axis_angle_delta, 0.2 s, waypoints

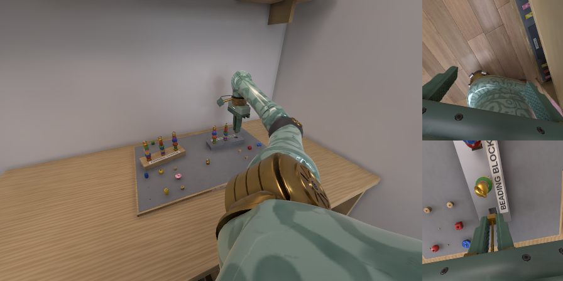R 217 -768 933, 1 0 -100, 64 -76 1, 13. L 384 147 582, 0 0 -100, 0 -100 0, 110. Base. Head -74 32. Camera 140 -87 1285, 24 -82 -53, -96 -28 0

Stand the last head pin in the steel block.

right position: -0.1 -0.1 -1.6; rotation: -0.46 -0.88 -0.15 0.2; gripper: 0.0
base: 0.0 0.0 0.0
head: 0.1 0.0
